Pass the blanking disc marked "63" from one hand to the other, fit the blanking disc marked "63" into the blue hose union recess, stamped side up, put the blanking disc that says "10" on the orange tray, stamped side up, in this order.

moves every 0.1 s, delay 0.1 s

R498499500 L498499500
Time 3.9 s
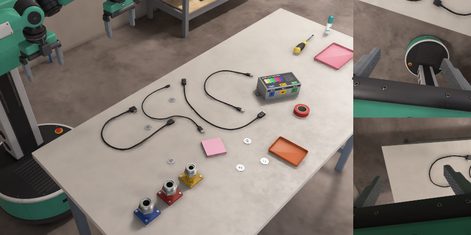C545 R392696500500600500564500577110e317654448 L448697568500600500437500422110e446657660

B501502499
B504508495
B508516489
B512524483
B515531478
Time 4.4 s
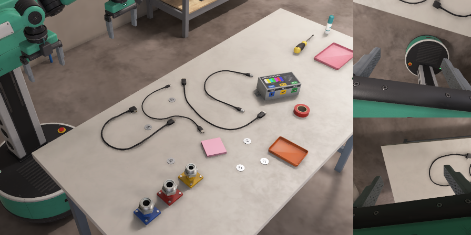C545 R395696500501600500566500575110e318654451 L453697566500600500435500424110e454657658

B519538474
B522545469
B525550465
B528555462
B531559459
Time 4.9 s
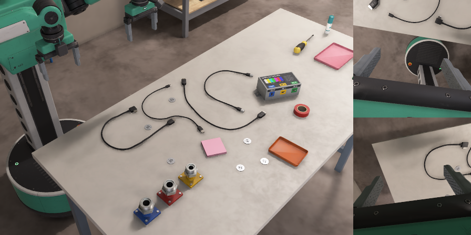C545 R409696500500600500574500567110e327654460 L474697560500600500427500432110e485657651

B532562457
B533563456
B533564455
B533564455
B533563456
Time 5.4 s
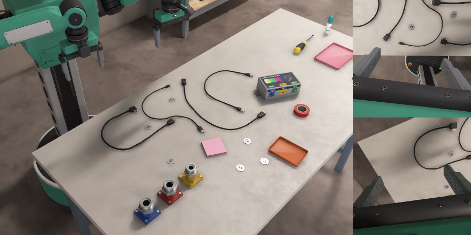C545 R428696498500600500584500554110e340654472 L502697547500600500416500445110e528657634

B532561458
B530557460
B527553463
B524548466
B521543470
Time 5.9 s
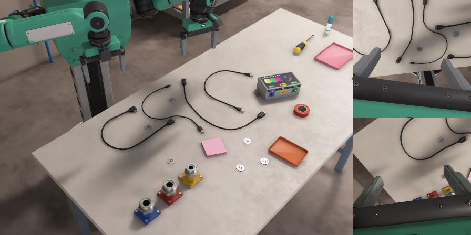C545 R445696494500600500591500542110e354654481 L525697531500600500409500458110e562657614

R498499501 B518536475
B515529480
B511521485
B506514490
hold
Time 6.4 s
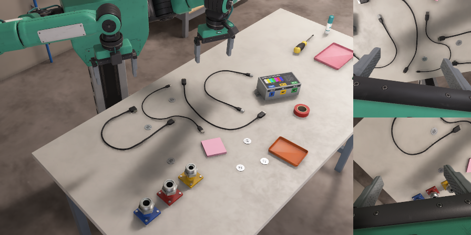C545 R452696490500600500594500535110e360654484 L535697522500600500407500464110e578657603

hold
hold
hold
hold
hold
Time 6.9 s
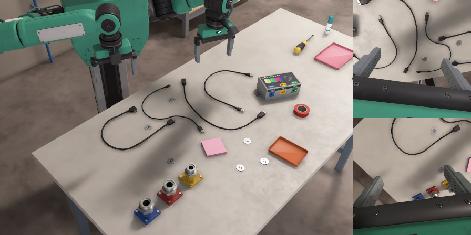C545 R452696491500600500594500535110e361654484 L534697522500600500407500464110e578657603

hold
hold
hold
hold
hold
R503505503506507496500 L494508505500501500500
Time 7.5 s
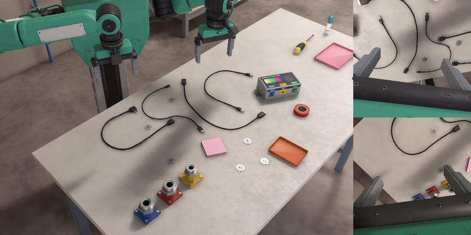C545 R452696491500600500594500535110e361654484 L534697522500600500407500464110e578657603

R507510505512514492500 L489517509500503500500
R508513506515517490500 L484525512500505500500
R508513505514517490460 L481528513500505500460
R509512505514517490460 L480533515500505500460
R509512506515517490460 L479535517500506500460e503509499
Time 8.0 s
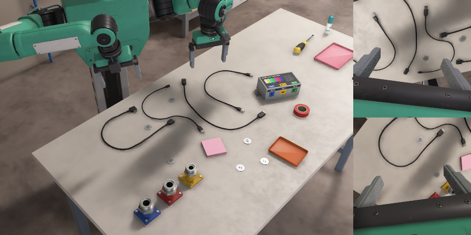C545 R456702493517597519598481509096e355664481 L528709527500600500405500470096e580662604

R509511505514517490460 L478536517500507500461e502508497
R509511504514517490475 L477536517500507500500e502509494
R509511504514517490500 L478537517500506500500e502510492
R510511504515517490500 L478537517500506500500e501509490
R510511503515517490500 L478537517500507501500
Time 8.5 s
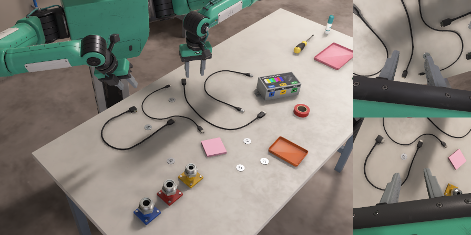C545 R462708495542585534590467472042e347675479 L517729536501600500402501482046e581666601

R510510503514517490500 L478536517500506501500
R510510503514517489500e483520502 L477536518500506500500
R509510503514517490500 L477535518500506500500
R508510502514517490500 L477532517500506500500
R509511501514517490500 L479529517500506500500e496509478
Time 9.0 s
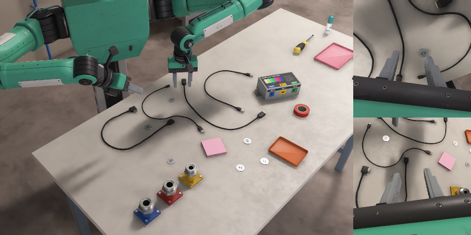C545 R468714496567565537569465437042e338686480 L505748545500600500400500493046e581673592

R509511501514516490500 L483522514e494506480
R508509502513515491500 L487515511
R505505501509510494500 L493508506
hold
hold
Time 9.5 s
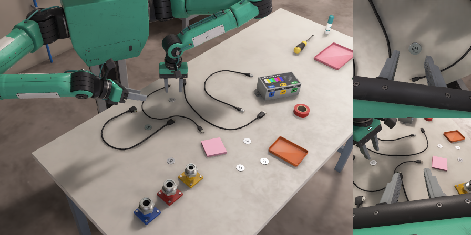C545 R471719496583547531547472416042e334693481 L498757550500600500400500498046e579675585

L500499501
hold
hold
R499499502 L499499501
hold
hold
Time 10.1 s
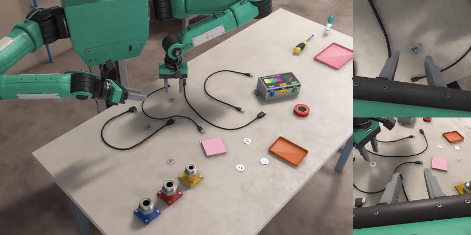C545 R471719496583547531547472416042e334693482 L498757550500600500400500497046e579675585

hold
L497513502
L495527503
L495529503
L496522502
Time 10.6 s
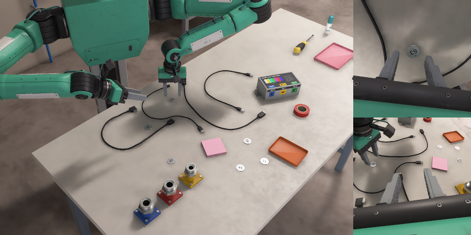C545 R471719496583547531547472416042e334693482 L497766550500600500400500497046e578680581

L498515502
L499509502
L500504501
hold
hold
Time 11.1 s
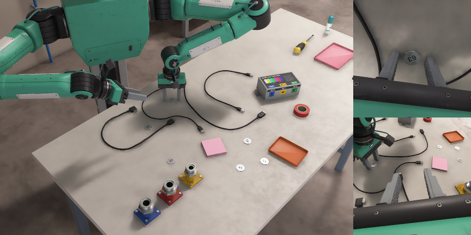C545 R471719496583547531547472416042e334693482 L496770551500600500400500498046e578683579

R500499501 L499500501500500500479
hold
hold
L500501501
L500500501
L500493500500500500495e500493501
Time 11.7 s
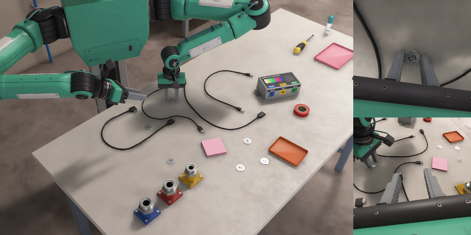C545 R471719496583547531547472416042e334693481 L496770551500600500400500498029e578683579

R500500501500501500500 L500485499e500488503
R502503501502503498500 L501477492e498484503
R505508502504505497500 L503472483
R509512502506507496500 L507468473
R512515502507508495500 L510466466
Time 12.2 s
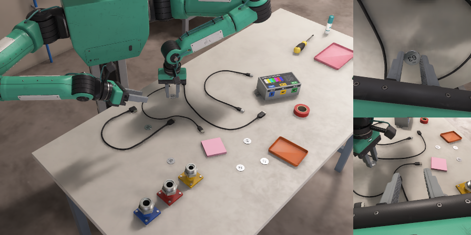C545 R474722497586542527540475412042e334694481 L498758544500600500400500498029e577675581

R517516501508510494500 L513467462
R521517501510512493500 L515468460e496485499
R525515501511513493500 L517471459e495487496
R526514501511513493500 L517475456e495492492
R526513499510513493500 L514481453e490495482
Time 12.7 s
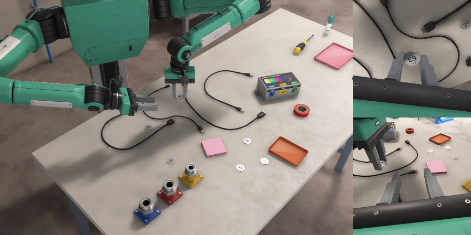C545 R486731497595527515519488403042e347684478 L506743522500600501400500497029e575668581

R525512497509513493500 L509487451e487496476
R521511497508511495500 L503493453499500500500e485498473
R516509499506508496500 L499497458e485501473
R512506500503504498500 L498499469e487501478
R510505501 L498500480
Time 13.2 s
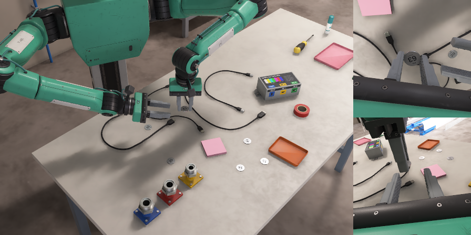C545 R496736496598517503503500400042e365678476 L509739499500600501400500497029e568667568

L499500490
hold
R499499502
hold
R501499501
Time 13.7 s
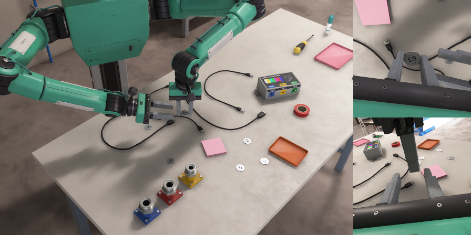C545 R498737496598518502502500400042e367679476 L509740496500600500400500497029e567667566

R509496498
R518494497
R522495498
R521497500
R516499501
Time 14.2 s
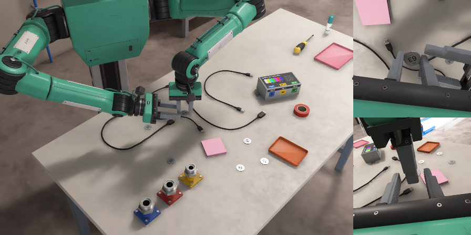C545 R507736495598518503503500400042e375679476 L509740496500600500400500497029e567667566

R510499501
R504499502
hold
R499499501
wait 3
R500499500500500500483
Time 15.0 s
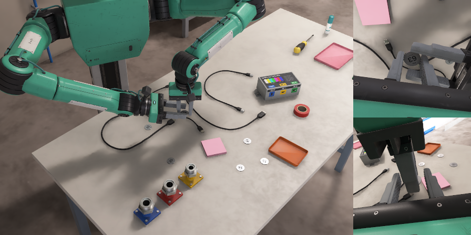C545 R510736495598518502502500400042e378679476 L509740496500600500400500497029e567667566

hold
R499499501
hold
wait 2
L499499501500500500517
hold
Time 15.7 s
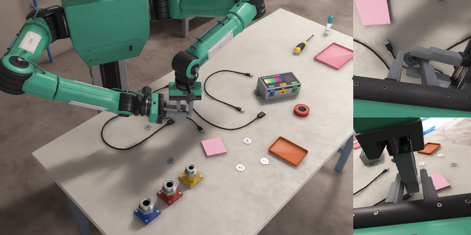C545 R510736495598518502502500400029e378679476 L509740496500600500400500497029e567667566

hold
hold
R499500501 L499496501
L499490501
R499501501 L499481500
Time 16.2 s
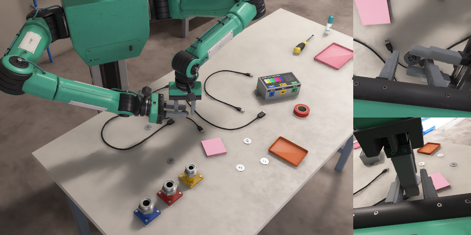C545 R510736495598518502502500400029e378679476 L509738496500600500400500497046e567667567

R499503501 L499471500
R498503496 L507476498
R495501488 L519493493
R491499477 L533508487e506509504
R488499468500500499500e472527497 L541515483e506510504
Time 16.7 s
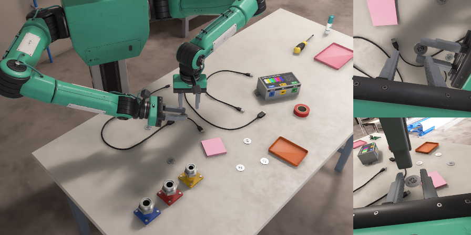C545 R508737490598518502502500400029e373684475 L517732493500600500400500497046e569666569

R488498467e469533498 L539514485
R489499473 L530510489
R490498478e478538501 L522507492e501505499
R491499480e483529502 L520507493e501508498
R491499477e494501501 L521507492e501508498
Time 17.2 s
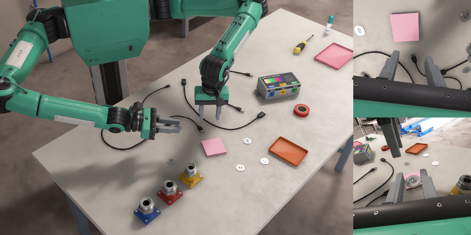C545 R503737474598517502502500400029e360699475 L533738487500600500400500497046e571670571

R489500469e506465499 L531511488e502512498
R485499459e514447500 L541514484e501514495
R482499452e515452502 L548517482e500516493
R481499451 L548517481e498517491
R481499450e511484502 L546519481e496517488
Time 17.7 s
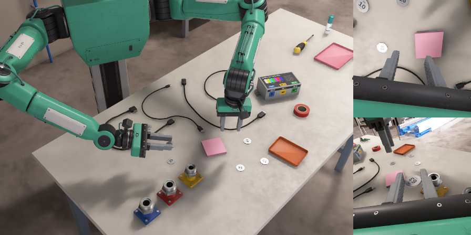C545 R495738452599517503503500400029e364681476 L555746479500600501400500497046e572677569

R481498450e506499500 L544521482e494519485
R481499450e507506499 L543526482e491519482
R481500451e508512498 L539530484
R482500451e512514498 L532530487
R482500452 L524527490
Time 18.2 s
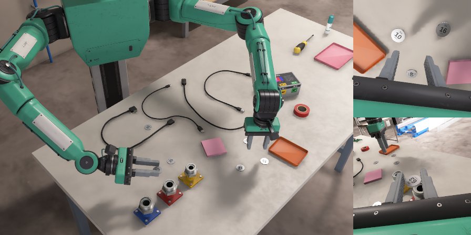C545 R485738425598518503503500400029e368683475 L577760470500600501400500497046e568687561

R485506459 L517520493
R488514469 L511513497
R493518483 L505505498
R497516495 L500501500499500500500
R499509501
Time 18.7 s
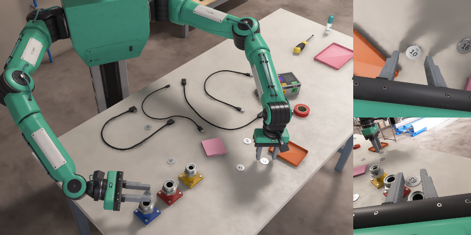C545 R481745411598518503503500400029e375691475 L582767468500600500400500498046e566692558

R499502502
hold
hold
R497503500
R495506500
R494508501
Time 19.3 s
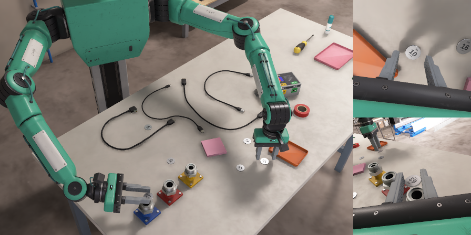C545 R480747411598518502502500400029e374693475 L582767468500600500400500497046e566692558

R494508501
R495507500
R496505500
R498504501
R500504501
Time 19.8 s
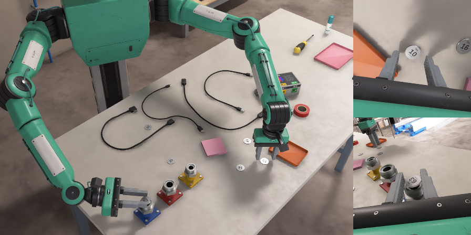C545 R478751411598518502502500400029e374696475 L582767468500600500400500497046e566692558

R501503502
R501502502
hold
hold
hold
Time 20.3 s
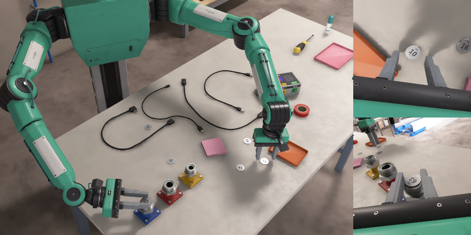C545 R478752411598517502502500400029e375697475 L582767468500600500400500497046e566692558

R500501501500500500510
hold
R499501501
hold
hold
hold
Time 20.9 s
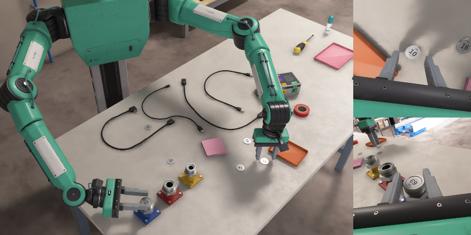C545 R478752411599517502502500400039e375697475 L582767468500600500400500497046e566692558

R498498501500500501461 L499504499
R497496500 L499509498
R497495500 L498510498
R497497501 L498506500
R497500502 L499503501
R498502502 L499501501
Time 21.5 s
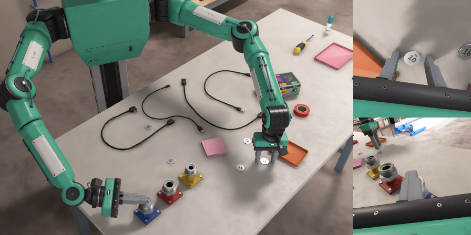C545 R478751411598518502502500400000e374696475 L582770467500600500400500497046e565694556

R499503501
R500503500
hold
hold
hold
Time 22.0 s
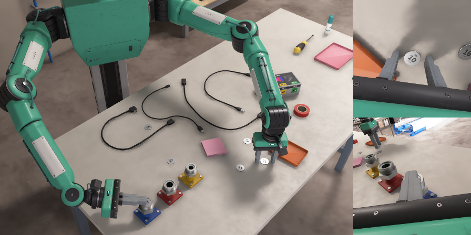C545 R477753411598517502502500400000e374697475 L582770466500600500400500497046e565694556

L499501501500500500479
hold
hold
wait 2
L498501501500501501495
R498497502 L498497501
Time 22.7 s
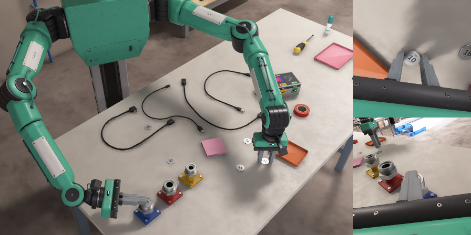C545 R477753411598517502502500400000e374697475 L582770467500600500400500498029e565694556

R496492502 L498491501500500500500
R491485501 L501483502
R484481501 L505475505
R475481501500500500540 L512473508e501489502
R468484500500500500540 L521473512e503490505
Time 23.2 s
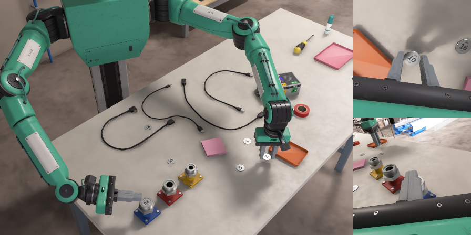C545 R471746411598518502502500400006e367690475 L585762468500600500400500498029e566690558

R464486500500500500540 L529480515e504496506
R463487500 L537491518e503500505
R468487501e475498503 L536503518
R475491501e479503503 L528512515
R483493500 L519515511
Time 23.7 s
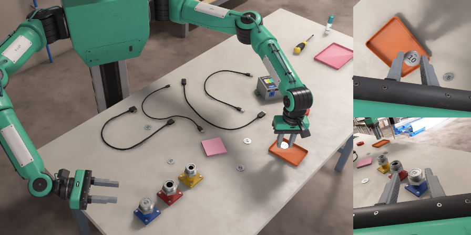C545 R454740411598518502502500400046e352686477 L601759476500600500400500498029e569689563

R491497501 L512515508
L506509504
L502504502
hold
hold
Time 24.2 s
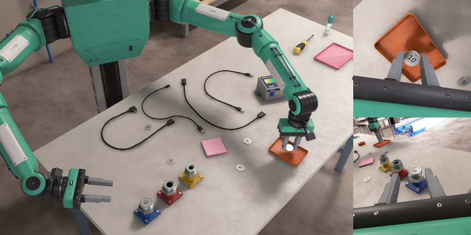C545 R452739411598518502502500400046e351685477 L605764478500600500400500498029e570692563

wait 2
L499504501
L500510501
L500511501
L500509501
L499505501
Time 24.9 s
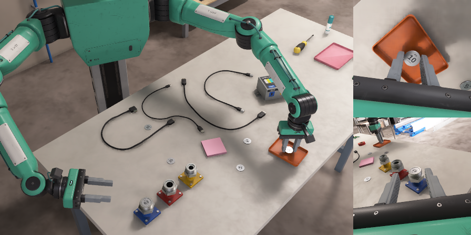C545 R452739410598518502502500400046e351685477 L605768477500600500400500498029e569695562

L499503501
hold
hold
hold
hold
L498498501500500500513
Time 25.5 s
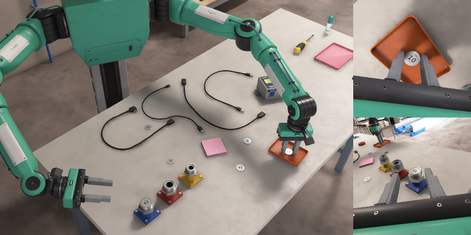C545 R452739411598518502502500400046e351685477 L605769477500600500400500498029e569695561

hold
L499498502
hold
L499497502
L499492501
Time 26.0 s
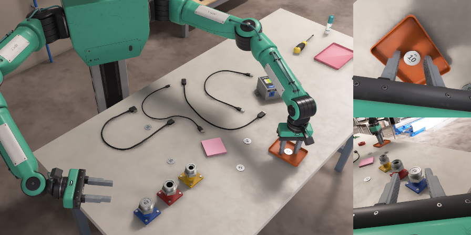C545 R452739411598518502502500400046e351685477 L605769477500600500400500498042e569695562

L499484501
L499476501
L499470502
L499464502
L499461502
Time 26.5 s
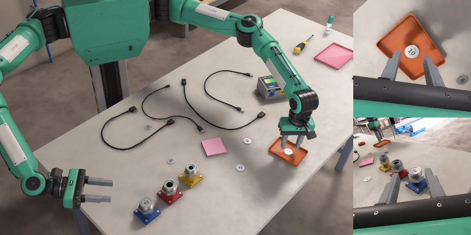C545 R452739410598518502502500400046e351685477 L605759477500600500400500498042e570689564

L498467501
L499475501
L499486501
hold
hold
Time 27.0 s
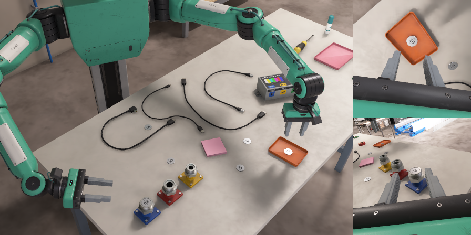C545 R452739410598518502502500400046e351685477 L605746477500600500400500498042e570685564

hold
hold
hold
hold
hold
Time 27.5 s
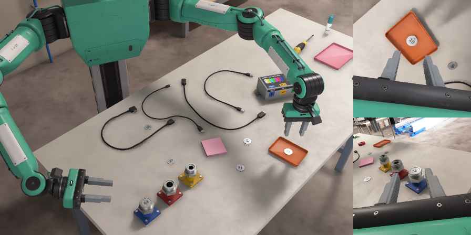C545 R452739411598518502502500400046e351685477 L605746477500600500400500498042e570685564

hold
hold
